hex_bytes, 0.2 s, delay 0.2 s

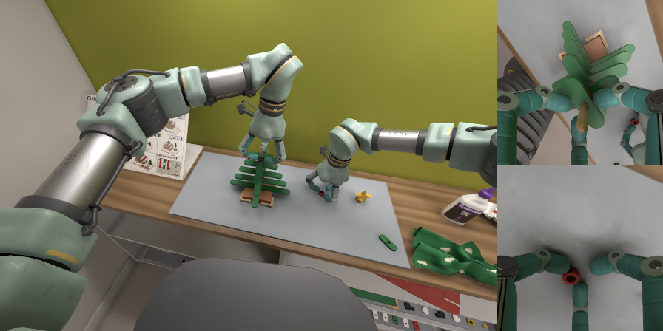R 252 559 407, 0 100 0, 91 0 -42, 25, tips 0 -21 133, 17 10 132, -17 10 133. L 34 396 405, -11 99 -5, 21 7 98, 26, tips 0 24 132, 16 -11 131, -17 -11 132. Base. Camera 570, 0 72 69, 100 0 0

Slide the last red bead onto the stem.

7F68017E48027FD80EDD88007ED7FC8008008007EE8007FC89F7A46CC800800800B56800800800800800800800800800800800800
